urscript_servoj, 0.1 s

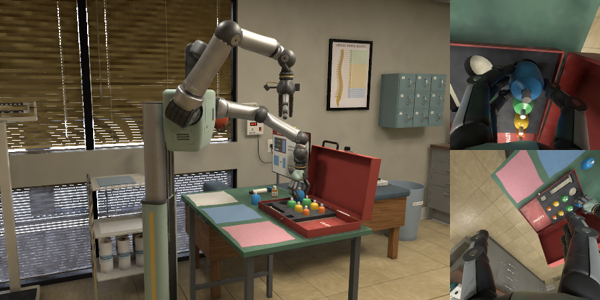R joints 148 11 -120 95 -70 55 78, 482 -50 533, 0 0 -100, 0 100 0, 126, tips 0 -75 145, 23 74 147, 0 74 147, -23 74 147. L joints 81 45 -109 77 -64 -1 -26, 563 355 68, 0 1 -100, 85 52 1, 50, tips 0 36 144, 23 -24 147, 0 -32 147, -23 -19 147. Torso joints 838. Base. Camera 503 -1680 631, -17 97 -15, 99 17 0
servoj([2.5916, 0.1916, -2.0998, 1.6539, -1.2251, 0.9668, 1.3583]) # right
rq_move(0) # right
set_thumb([0.000, -0.075, 0.145]) # right
set_index([0.023, 0.074, 0.147]) # right
set_middle([0.000, 0.074, 0.147]) # right
set_ring([-0.023, 0.074, 0.147]) # right
servoj([1.4215, 0.7914, -1.9019, 1.3464, -1.1256, -0.0221, -0.4486]) # left
rq_move(153) # left
set_thumb([0.000, 0.036, 0.144]) # left
set_index([0.023, -0.024, 0.147]) # left
set_middle([0.000, -0.032, 0.147]) # left
set_ring([-0.023, -0.019, 0.147]) # left
set_torso([0.838])
set_base([0.000, 0.000, 0.0000])

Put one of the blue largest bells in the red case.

servoj([1.4205, 0.7931, -1.9010, 1.3522, -1.1250, -0.0251, -0.4450]) # left
rq_move(183) # left
set_thumb([0.000, 0.026, 0.143]) # left
set_index([0.023, -0.020, 0.145]) # left
set_middle([0.000, -0.025, 0.146]) # left
set_ring([-0.023, -0.014, 0.145]) # left
set_base([0.000, 0.000, -0.0001])
